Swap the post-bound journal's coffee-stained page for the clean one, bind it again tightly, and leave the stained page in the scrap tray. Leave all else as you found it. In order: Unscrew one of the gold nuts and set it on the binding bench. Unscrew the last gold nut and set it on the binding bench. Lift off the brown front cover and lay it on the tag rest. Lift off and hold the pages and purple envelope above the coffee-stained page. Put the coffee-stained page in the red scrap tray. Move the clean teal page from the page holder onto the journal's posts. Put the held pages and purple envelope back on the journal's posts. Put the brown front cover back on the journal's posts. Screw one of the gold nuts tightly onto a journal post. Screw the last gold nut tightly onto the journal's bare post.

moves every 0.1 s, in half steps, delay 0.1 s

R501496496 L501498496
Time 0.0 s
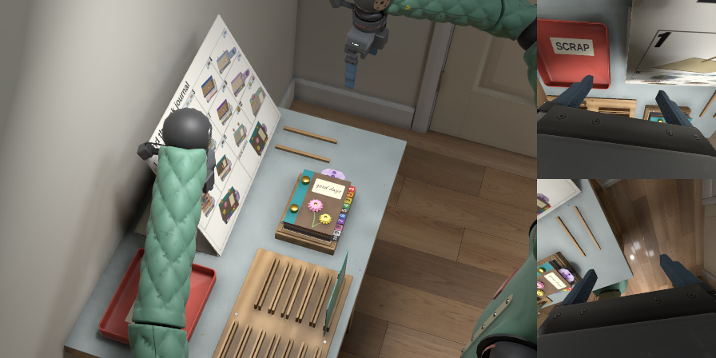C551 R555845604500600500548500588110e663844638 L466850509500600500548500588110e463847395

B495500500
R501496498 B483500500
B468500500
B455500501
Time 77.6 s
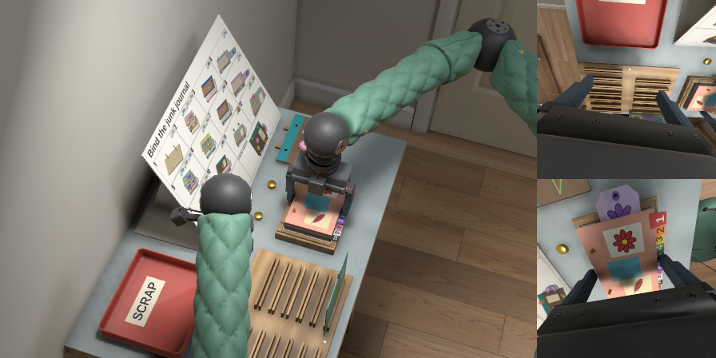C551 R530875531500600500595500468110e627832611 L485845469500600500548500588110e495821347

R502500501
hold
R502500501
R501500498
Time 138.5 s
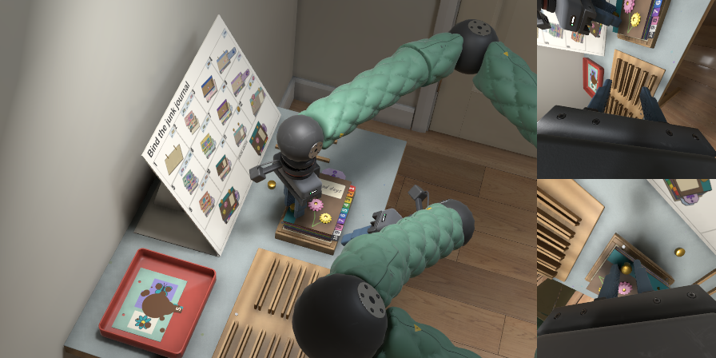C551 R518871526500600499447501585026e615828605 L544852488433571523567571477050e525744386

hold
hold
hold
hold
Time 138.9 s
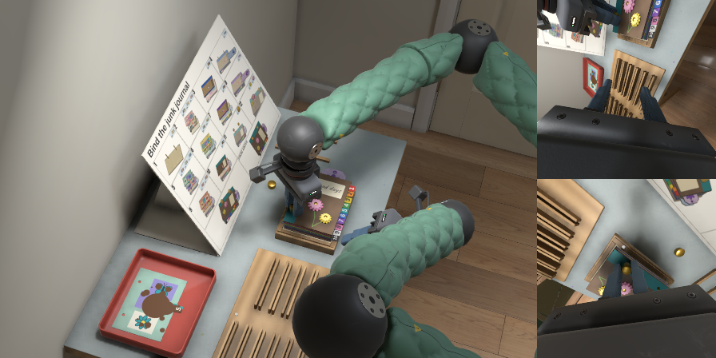C551 R517871526500600500447500585017e615828605 L544852488433571523567571477050e525744386

hold
R502496499500508500500
R502496499500546500500
R501498498500588500500e495496497
R501498498500608500500
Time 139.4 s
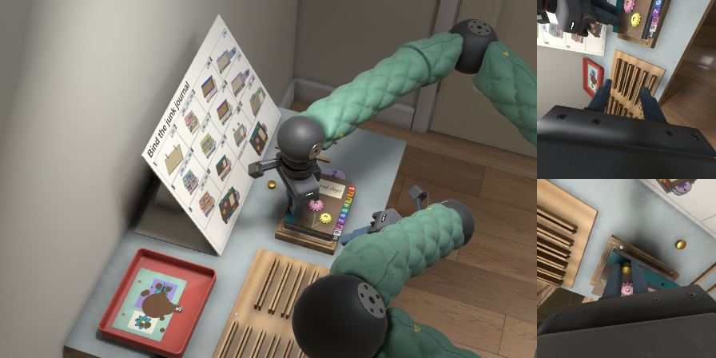C551 R518871526500600500469500595017e615828605 L544852488433571523567571477050e525744386

R501496498500610500500
R502496499500608500500e495498497
R502498499500610500500
R502498499500610500500
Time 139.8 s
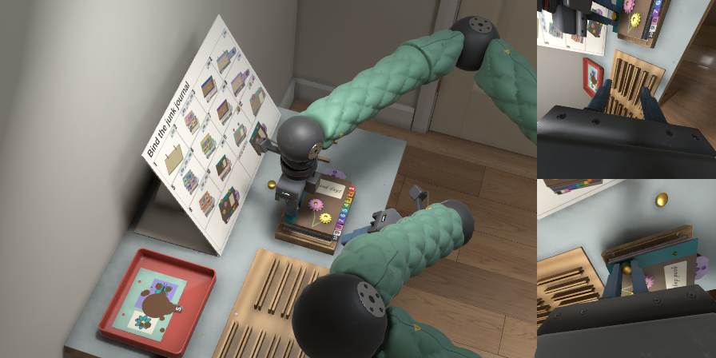C551 R518871526500600500550500587017e615825605 L544852488433571523567571477050e525744386

R501496498500608500500e495496497
R501496498500612500500
R501498498500610500500
R503496497500608500500e497494497
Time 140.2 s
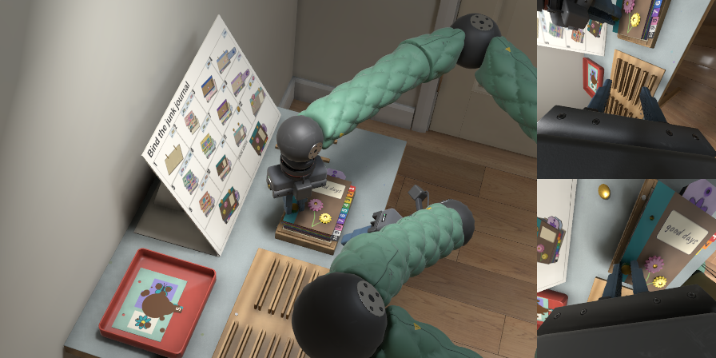C551 R517871526500600500597500522017e615824605 L544852488433571523567571477050e525744386

R503496497500610500500
R501498498500610500500
R501496498500608500500e495496497
R501496498500608500500
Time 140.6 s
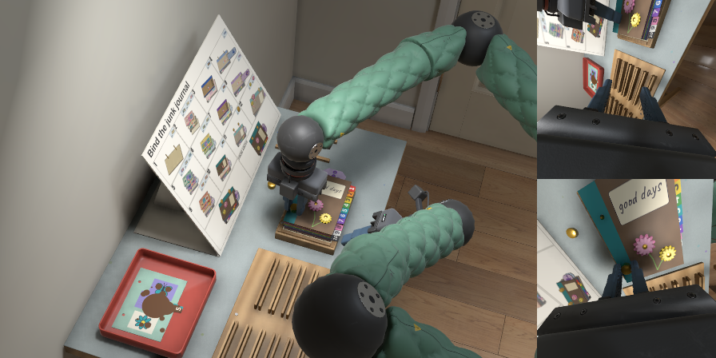C551 R518871526500600500583500444017e615822605 L544852488433571523567571477050e525744386

R501496498500610500500
R501498498500608500500e497492497
R502496499500610500500
R502496499500610500500
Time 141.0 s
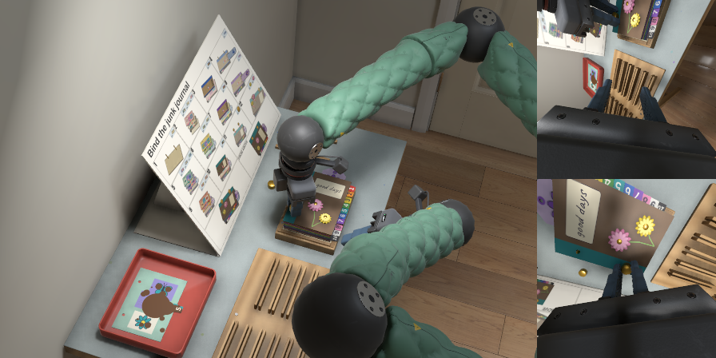C551 R517871526500600500513500401017e616819605 L544852488433571523567571477050e525744386

R501496498500608500500
R501496498500610500500e493488494
R501496498500610500500
R502496499500610500500
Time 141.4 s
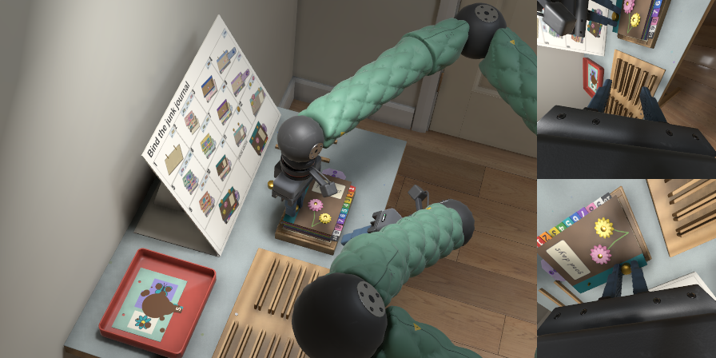C551 R517871526500600500436500423017e616816604 L544852488433571523567571477050e525744386

R502496499500608500500
R501498498500610500500e493490494
R501498498500612500500
R502496499500608500500
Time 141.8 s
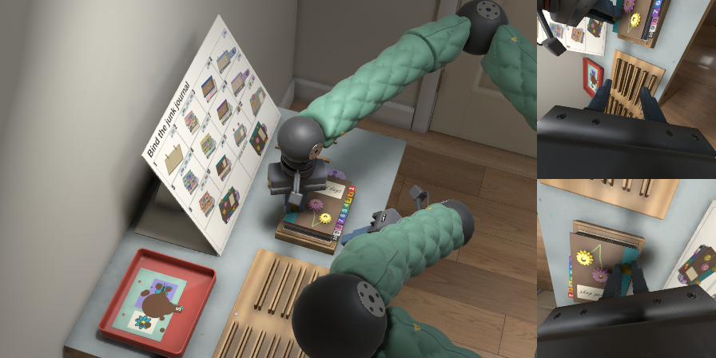C551 R517871526500600500400500495017e616813604 L544852488433571523567571477050e525744386

R502496499500602500500
R502496499500562500500e497494497
hold
hold
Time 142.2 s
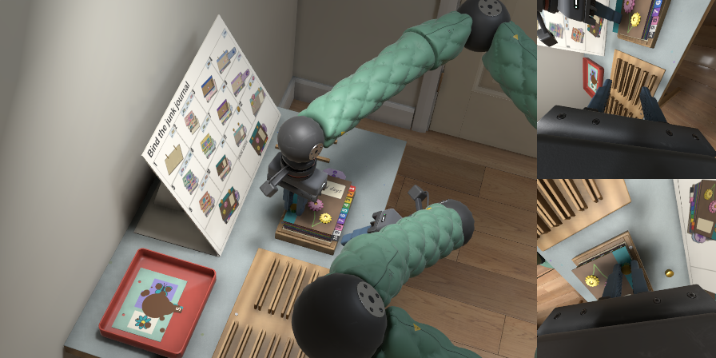C551 R518871526500600500415500552017e617810604 L544852488433571523567571477050e525744386

R501498498500500500500
hold
R501496498500500500514
R501496498500500500509
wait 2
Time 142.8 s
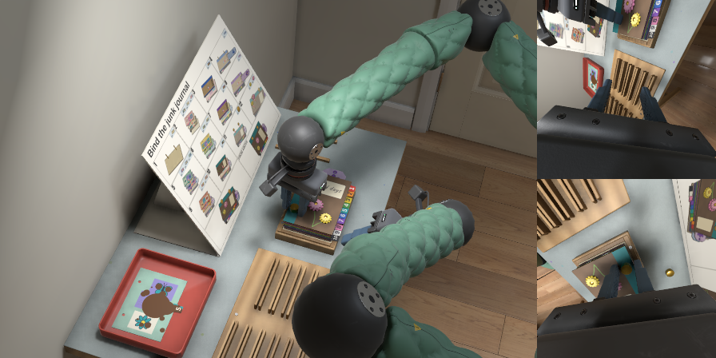C551 R518871526500600500415500552031e617810604 L544852488433571523567571477050e525744386

hold
hold
R502498499500492500500
R502498499500454500500
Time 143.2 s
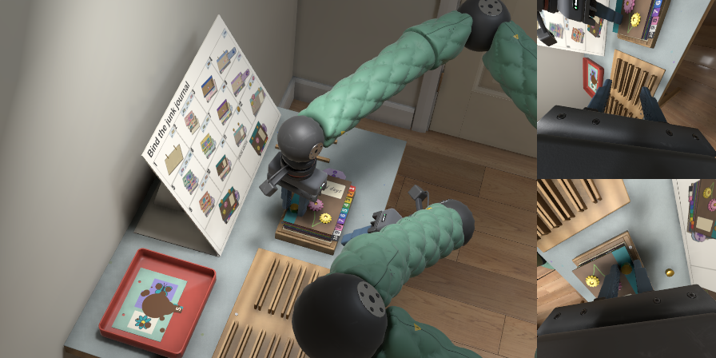C551 R518871526500600500414500552026e617810604 L544852488433571523567571477050e525744386

R501498498500412500500
R501498498500394500500
R501496498500392500500e490518497
R501496498500390500500
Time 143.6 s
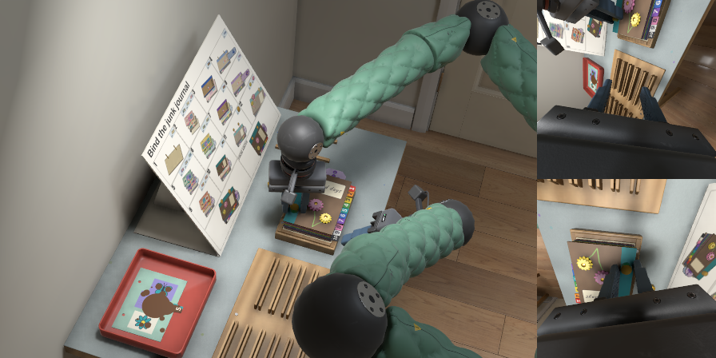C551 R518871526500600500400500490026e616813604 L544852488433571523567571477050e525744386

R501496496502390501500
R502498499502392501500e490520497
R502498499500390500500
R501498498500392500500e492516498
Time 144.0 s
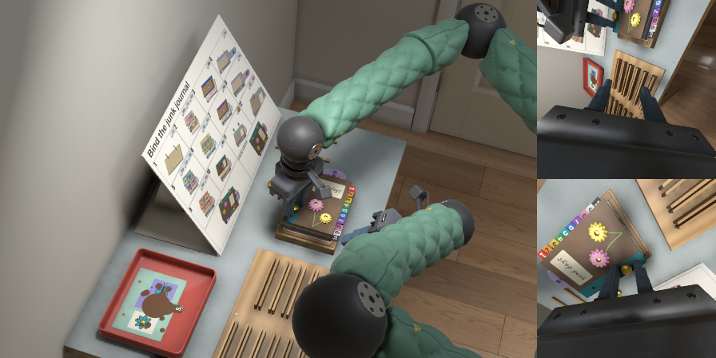C551 R518871526500600500449500414026e616817604 L544852488433571523567571477050e525744386

R501498498500390500500
R501496498500392500500
R502498499500392500500e492520498
R501496498499388502500
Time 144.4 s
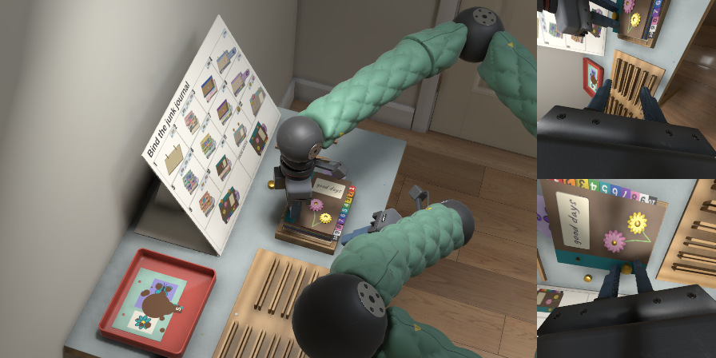C551 R518871526500600500519500402026e616819604 L544852488433571523567571477050e525744386

R501496498499392502500e494516498
R502498499500392500500
R502498499500392500500
R501498498500390500500e494516498
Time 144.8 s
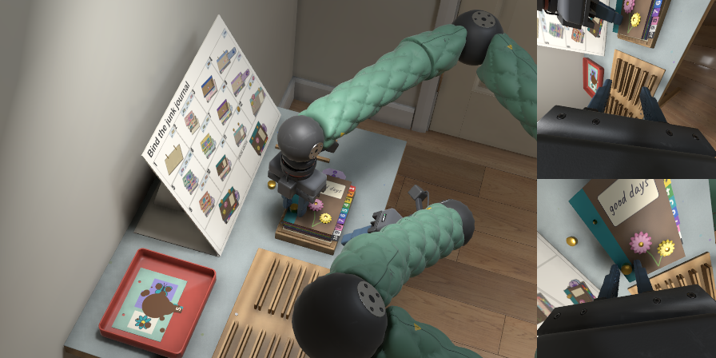C551 R518871526500600500585500448026e616821605 L544852488433571523567571477050e525744386

R501496498500392500500
R501496496500392500500
R501498496502390501500e491510495
R501498498502390501500
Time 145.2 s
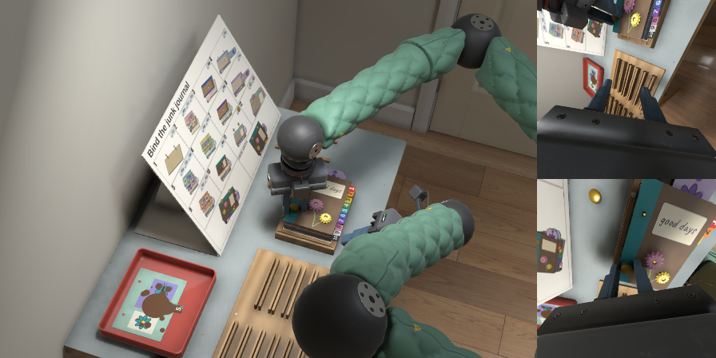C551 R518871526500600500593500538026e615824605 L544852488433571523567571477050e525744386

R501496498500390500500
R502498499500390500500
R501498498500392500500e496510499
R501496498500392500500
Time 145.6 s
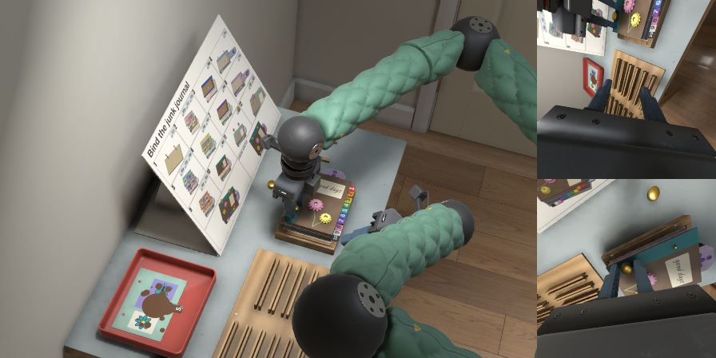C551 R518871526500600500544500590026e615826605 L544852488433571523567571477050e525744386

R501496498500390500500
R501498498500390500500
R501498498502398501500
R502498499502436501500
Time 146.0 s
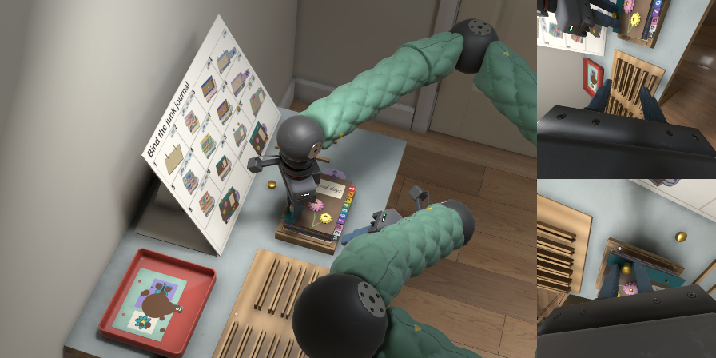C551 R517871526500600500456500590026e615828605 L544852488433571523567571477050e525744386

R503496497500478500500
hold
R501496498500500500474
hold
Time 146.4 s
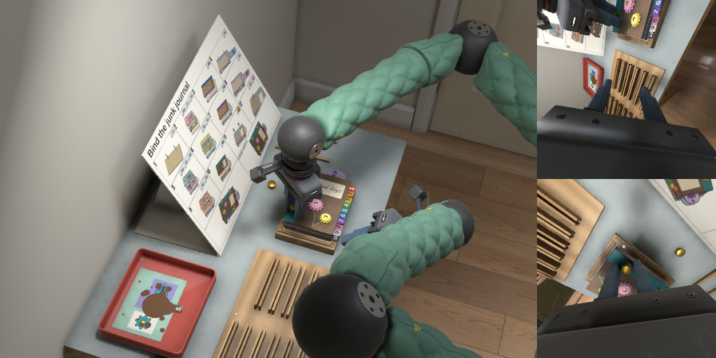C551 R518871526500600500447500585026e615828605 L544852488433571523567571477050e525744386

hold
hold
hold
hold
R501498498500508500500e495496497
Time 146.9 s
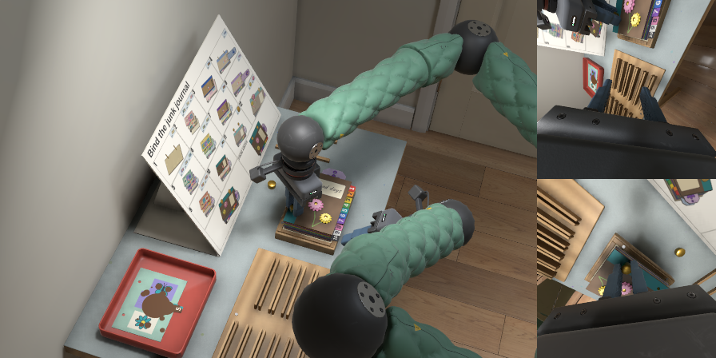C551 R518871526500600500447500585016e615828605 L544852488433571523567571477050e525744386

R501498498500546500500
R501498498500588500500
R501498498500606500500
R501498498500608500500
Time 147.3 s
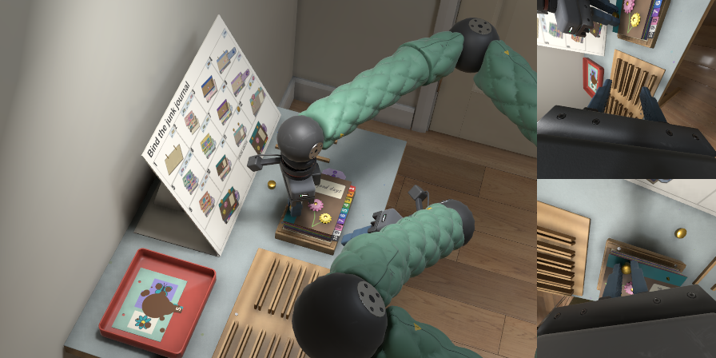C551 R518871526500600500490500599016e615827605 L544852488433571523567571477050e525744386

R501498498500608500500e497492497
R501498498500610500500
R501498498500610500500
R502498499500608500500
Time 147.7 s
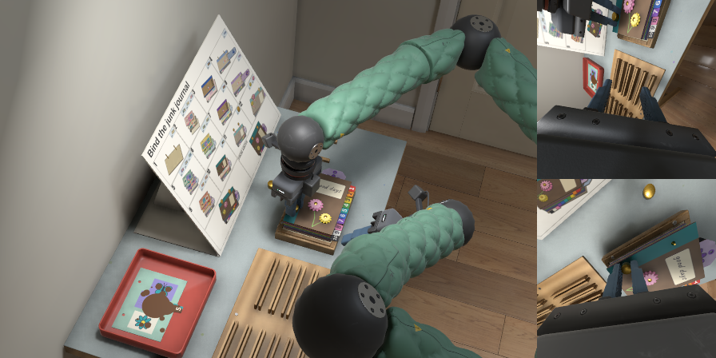C551 R518871526500600500566500575016e615825605 L544852488433571523567571477050e525744386

R502498499500610500500
R501498498500608500500e495494497
R501498498500608500500
R502498499500610500500
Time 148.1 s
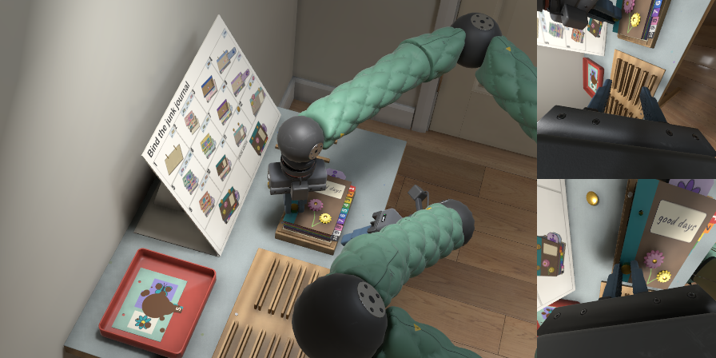C551 R517871526500600500600500503016e615823605 L544852488433571523567571477050e525744386

R502498499500612500500e497494497
R502498499500608500500
R502498499500610500500
R501498498500610500500
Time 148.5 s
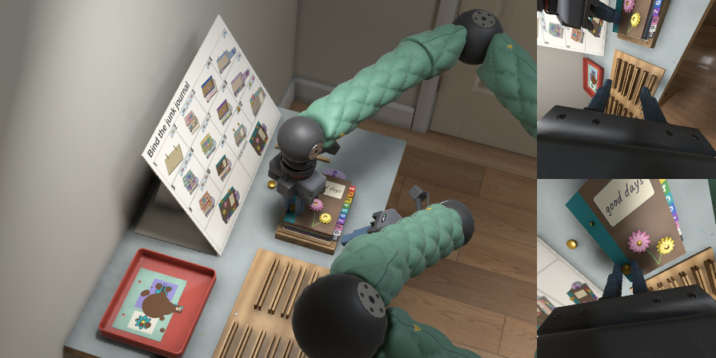C551 R518871526500600500569500427016e616821605 L544852488433571523567571477050e525744386

R501498498500608500500e495494497
R501498498500608500500
R502498499500608500500
R502498499500610500500e497494497
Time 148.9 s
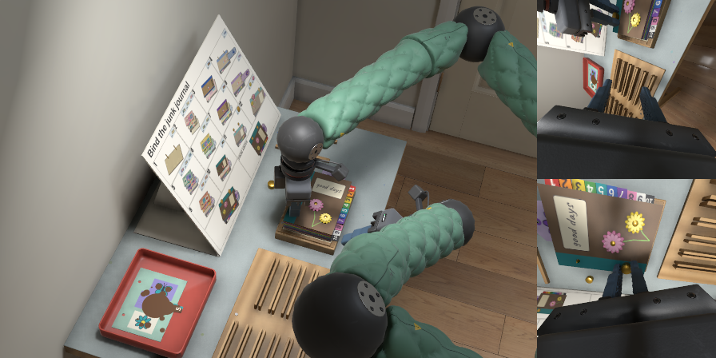C551 R518871526500600500483500401016e616818604 L544852488433571523567571477050e525744386

R502498499500610500500
R501498498500608500500
R501498498500610500500e497492497
R501498498500608500500
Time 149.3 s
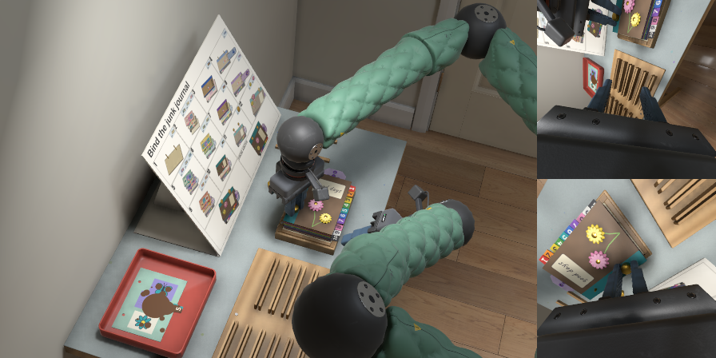C551 R518871526500600500421500439016e616816604 L544852488433571523567571477050e525744386

R501498498500608500500
R501498498500610500500e499488498
R501498498500608500500
R501498498500602500500
